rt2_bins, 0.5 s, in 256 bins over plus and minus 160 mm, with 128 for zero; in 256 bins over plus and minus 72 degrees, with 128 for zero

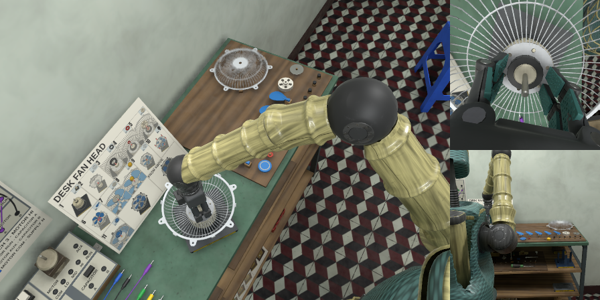R 707 89 126, 1 0 -100, -95 31 0, 61. Base. Camera 247 274 1201, 43 -30 -85, -71 -70 -11

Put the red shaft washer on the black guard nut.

0 125 121 171 128 129 129 169 128 128 128
